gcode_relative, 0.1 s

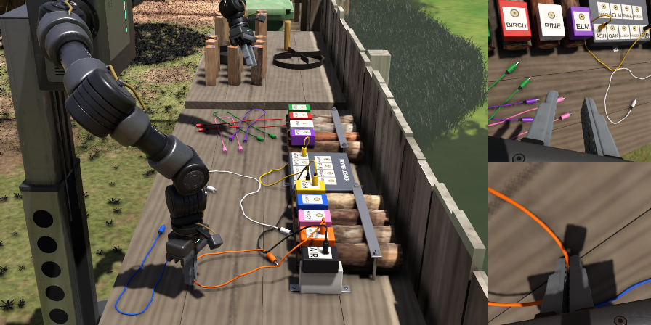R 387 -491 881, 1 1 -100, -40 -91 -1, 3. L 476 402 1146, 34 -41 -85, -32 -90 30, 27. Base. Camera 589 -1634 1701, -6 91 -42, 100 7 0

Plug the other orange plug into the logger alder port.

T1 G91 G1 X1.6 Y1.2 Z-2.8 A-0.2 B-0.1 C-0.4 S26.7
